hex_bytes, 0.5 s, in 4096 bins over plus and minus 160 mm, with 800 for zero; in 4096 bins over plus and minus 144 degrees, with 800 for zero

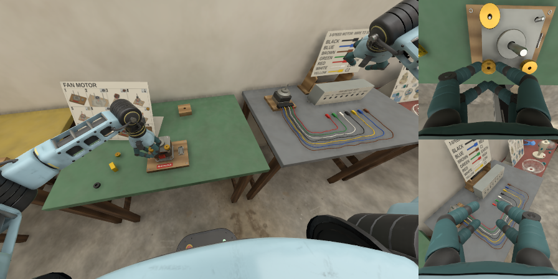R 518 205 492, 58 57 58, 71 0 -71, 28, tips 18 -22 131, 19 22 131, -19 22 131, -19 -23 131. L -249 505 317, 0 100 0, 98 0 19, 18, tips 19 18 130, 19 -17 130, -19 -5 126, -19 5 126. Base. Camera 1444, 0 79 61, 100 0 0

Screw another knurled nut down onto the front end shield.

800800800800800800BFF80080080080080080080080080080080080088872A7FF7FE7FCB85F8E80385D84280077C87080077087080088E877800800800
